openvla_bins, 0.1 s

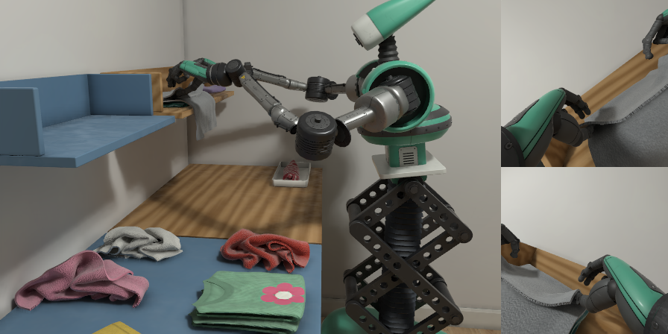R -211 -310 1684, -66 66 -36, -61 -75 -26, 20, tips 15 29 124, 24 64 125, 6 65 125, -10 41 66, -21 39 59. L -227 -242 1451, -69 57 45, 59 80 -9, 20, tips 15 -29 124, 24 -64 125, 6 -64 125, -10 -41 66, -22 -39 60. Base. Camera 511, 0 -97 -23

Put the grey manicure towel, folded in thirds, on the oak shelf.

128 128 128 128 128 128 54 128 128 128 128 128 128 128 128 128 128 128 128 128 128 128 128 128 128 128 128 128 53 128 128 128 128 128 128 128 128 128 128 128 128 128 128 128 128 128 128
